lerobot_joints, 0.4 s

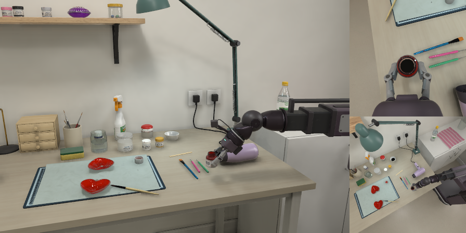R joints -77 54 54 2 -47 -2, 209 705 82, 13 67 -73, 98 -20 -1, 40. Torso joints 474. Camera -693 1089 508, 93 -25 -26, -26 -96 0
{"j1.pos": -76.9, "j2.pos": 54.2, "j3.pos": 54.2, "j4.pos": 1.7, "j5.pos": -46.6, "j6.pos": -1.9, "grip.pos": 57, "t1.pos": 474.0}

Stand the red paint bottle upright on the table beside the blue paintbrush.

{"j1.pos": -79.2, "j2.pos": 48.1, "j3.pos": 48.1, "j4.pos": 0.1, "j5.pos": -46.7, "j6.pos": -0.2, "grip.pos": 43, "t1.pos": 475.7}
